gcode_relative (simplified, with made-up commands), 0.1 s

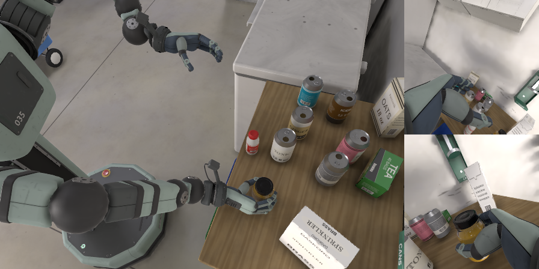R 709 -84 51, 77 58 -25, 60 -80 0, 36, tips 13 12 104, 16 59 105, 4 61 106, -11 65 102. L 542 145 284, 59 -78 -21, -79 -61 5, 70, tips 13 2 105, 18 -81 105, 3 -82 105, -10 -83 102. Camera 629 -348 729, -14 53 -84, 99 10 -10

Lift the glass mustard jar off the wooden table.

T1 G91 G1 X-8.8 Y9.7 Z6.0 A0.0 B0.1 C3.2 S21.2
T2 G91 G1 X-3.4 Y0.8 Z-5.2 A3.0 B-2.7 C-4.6 S63.5
T2 M100 (thumb) 0.1 -5.7 0.6
T2 M100 (index) 0.0 3.0 0.5
T2 M100 (middle) 0.0 0.9 0.0
